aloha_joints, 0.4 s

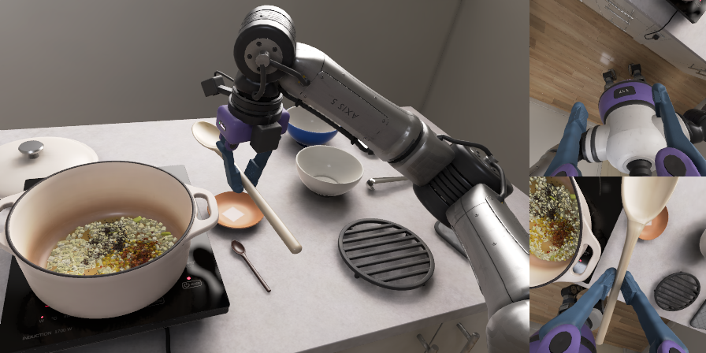R joints 65 73 -38 101 -98 116 -125, 439 -486 194, 8 -6 -99, -55 -83 1, 5. L joints 151 10 -100 84 -30 99 -106, 308 -3 425, 0 0 -100, 0 -100 0, 100. Torso joints 246. Camera 231 -35 554, 29 -76 -58, -89 -43 11
[2.637, 0.169, -1.739, 1.470, -0.532, 1.721, -1.849, 1.00, 1.128, 1.267, -0.662, 1.763, -1.715, 2.016, -2.176, 0.05, 0.246]

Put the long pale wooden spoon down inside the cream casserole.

[2.636, 0.169, -1.738, 1.469, -0.532, 1.722, -1.850, 1.00, 1.522, 1.079, -1.094, 1.637, -1.557, 2.008, -2.119, 0.04, 0.246]
